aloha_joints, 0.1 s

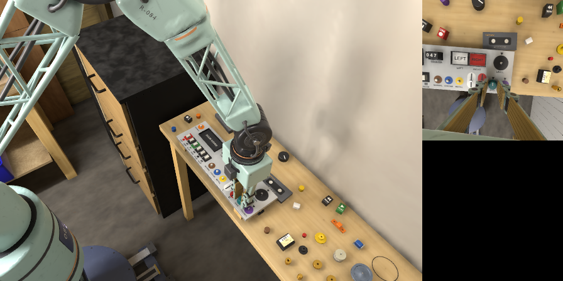R joints 22 39 116 0 25 160, 664 -262 62, 0 0 -100, -3 -100 0, 29. Torso joints 163. Base. Camera 331 -625 947, 33 54 -78, 84 -55 -2
[0.391, 0.684, 2.018, -0.007, 0.442, 2.788, 0.16, 0.163, 0.000, 0.000, 0.000]

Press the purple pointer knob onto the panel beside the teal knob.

[0.391, 0.674, 2.017, -0.008, 0.452, 2.789, 0.20, 0.163, 0.000, 0.000, 0.000]
